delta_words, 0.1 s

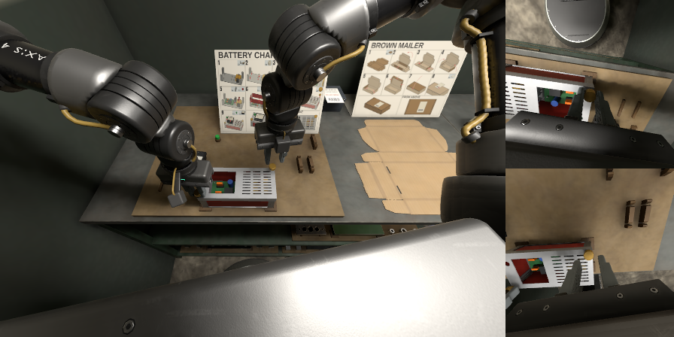R 63 391 309, 0 100 0, 99 0 16, 31. L -152 428 221, 0 100 0, -100 0 8, 20. Base. Head -11 55. Camera 544, 0 82 57, 100 0 0

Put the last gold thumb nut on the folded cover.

R left 1 down 16 cw 8 L down 1 ccw 7 open 15 B500500500
